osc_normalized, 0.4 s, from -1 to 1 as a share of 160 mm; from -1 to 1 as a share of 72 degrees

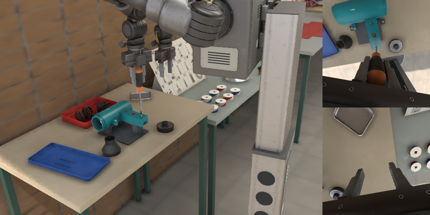R 470 -321 151, 0 0 -100, -19 -98 0, 56. L 418 37 254, 1 0 -100, -57 -82 0, 29. Base. Camera -276 1201 791, 41 -80 -44, -90 -44 -4

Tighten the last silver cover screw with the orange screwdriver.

[0.000, 0.000, 0.000, 0.000, 0.000, 0.000, -0.02, 0.000, 0.007, -0.003, 0.002, -0.001, 0.714, 1.00, 0.000, 0.000, 0.000]
